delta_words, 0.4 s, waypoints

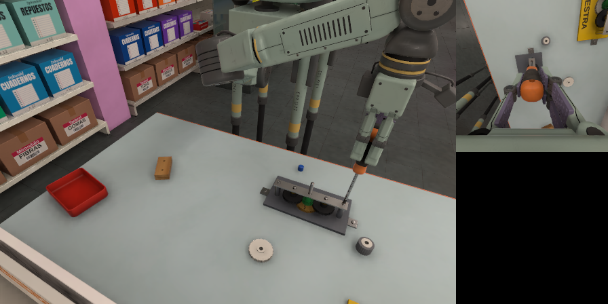R 261 307 393, 0 100 -1, -56 -1 -83, 30. Base. Camera 520, 0 63 78, 100 0 0

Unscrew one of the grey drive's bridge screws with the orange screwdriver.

R left 1 down 1 away 2 ccw 56 close 29
